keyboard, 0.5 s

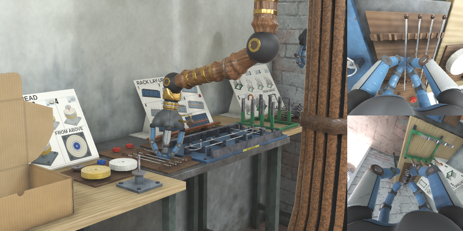R 641 224 2464, -6 95 32, -29 -32 90, 44, tips 0 -32 179, 31 0 178, 0 31 178, -31 0 178. L -39 526 1917, -14 98 -15, 6 -15 -99, 3, tips 0 11 177, 11 1 176, 0 -11 177, -11 0 177. Base. Camera 1353, 0 19 98, 100 0 0

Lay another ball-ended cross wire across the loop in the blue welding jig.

R> x1 L> d7 r43 w9 x3 thumb 0 6 4 index 8 1 5 middle -1 -8 5 ring -8 0 5
